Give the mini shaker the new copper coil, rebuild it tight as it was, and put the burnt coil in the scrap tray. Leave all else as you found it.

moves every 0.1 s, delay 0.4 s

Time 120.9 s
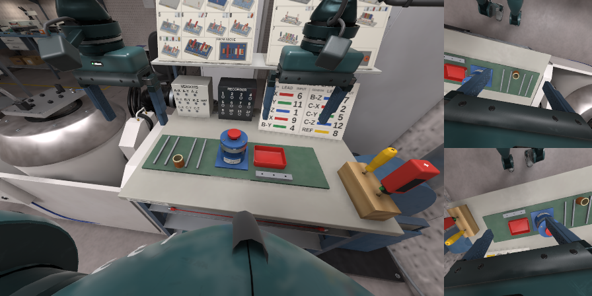C545 R537548319500600500401500514110e600498277 L454546317501600500401501513110e391492276 E507545

hold
B501503500
B503510500
B506518500
B508524500
B508527500
B508525500
B506519500
B504511500
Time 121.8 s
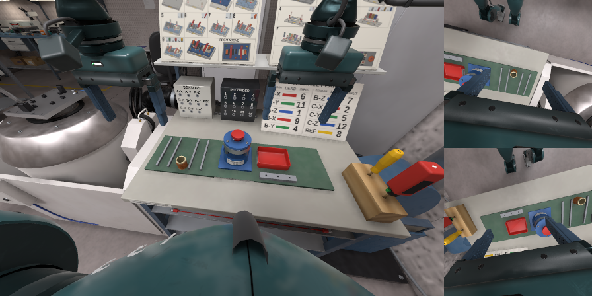C545 R537548319500600501401500514110e601498276 L454546317500600501401500513110e392492275 E507545

hold
hold
hold
hold
hold
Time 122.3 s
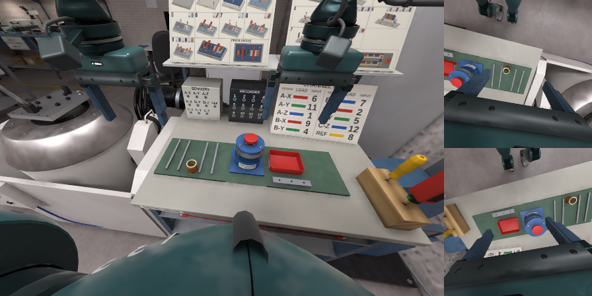C545 R537548319500600500401500514110e600498277 L454546317501600500401501513110e391492275 E507545

hold
hold
E499500
E484498
E457494
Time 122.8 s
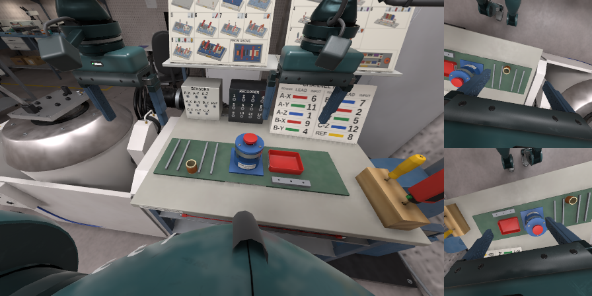C545 R537548319500600500401500514110e600498277 L454546317501600500401501513110e391492276 E507545

E429490
E418488
E429489
hold
hold
hold
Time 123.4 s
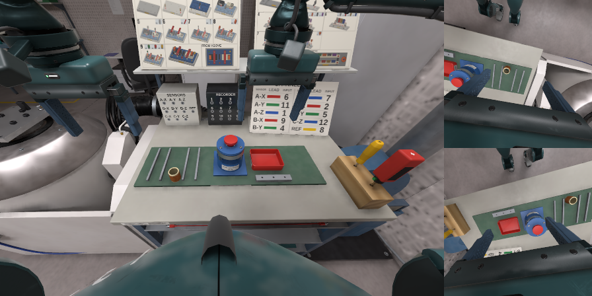C543 R519548325500600500400500494110e589499295 L438547307500600501400501494110e384492254 E496544

hold
hold
hold
hold
hold
